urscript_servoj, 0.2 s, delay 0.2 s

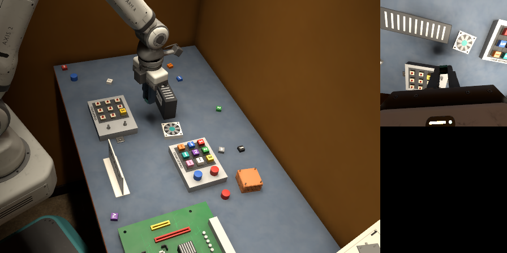R joints 7 24 120 -1 36 -2, 503 -55 115, 0 -1 -100, -7 -100 1, 17. Torso joints 495. Camera -57 -707 880, 54 45 -71, 73 -68 12
servoj([0.1181, 0.4208, 2.0878, -0.0176, 0.6352, -0.0321])
rq_move(216)
set_torso([0.495])

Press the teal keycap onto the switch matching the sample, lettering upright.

servoj([-0.0581, 0.3035, 2.3080, -0.0122, 0.5392, 0.2950])
rq_move(255)
